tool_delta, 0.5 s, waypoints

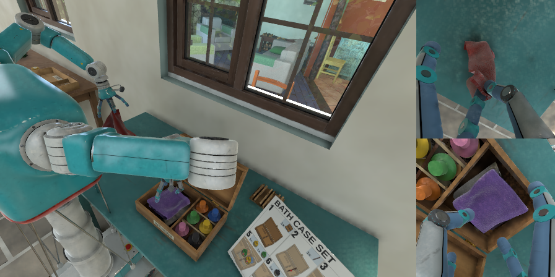R -80 645 505, -1 100 1, -80 -1 60, 46, tips 0 -28 123, 73 0 123, 0 32 123, -73 0 123. L -446 591 944, 22 97 -8, 65 -21 -73, 0, tips 0 7 125, 76 0 122, 0 -6 128, -76 0 122. Base. Camera 811, 6 61 79, 100 -10 0

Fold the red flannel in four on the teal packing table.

R500499501500500500501t500500500m500500500r500500500 L498535471490504537500t500472480i500500500m500541468r500500500 B500500501
